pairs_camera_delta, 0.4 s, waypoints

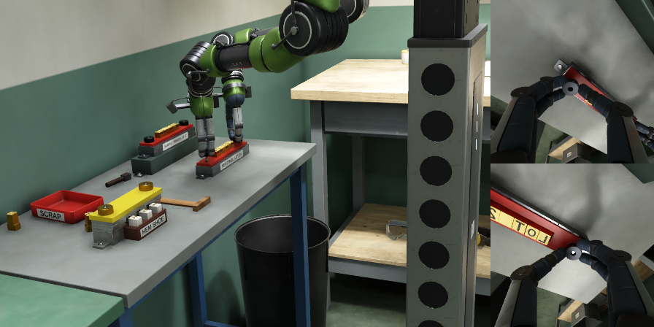R -22 -75 1810, 6 95 30, -17 -29 94, 16, tips 0 -17 145, 12 15 146, -12 17 146. L -98 -37 1660, 6 95 30, -17 -29 94, 17, tips 0 17 145, 12 -17 146, -12 -17 146. Base. Camera 519, -6 -95 -30

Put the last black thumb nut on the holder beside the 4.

R: position x=+0 y=+1 z=+0 rotation rx=+0.0 ry=-0.1 rz=+0.0 grip=-15 thumb thumb_x=+0 thumb_y=+11 thumb_z=-4 index index_x=+0 index_y=-6 index_z=-2 middle middle_x=+0 middle_y=-10 middle_z=-4 | L: position x=+1 y=+11 z=+4 grip=-15 thumb thumb_x=+0 thumb_y=-10 thumb_z=-4 index index_x=+0 index_y=+8 index_z=-3 middle middle_x=+0 middle_y=+10 middle_z=-3 | base forward=+0 left=+0 turn_left=+0.0
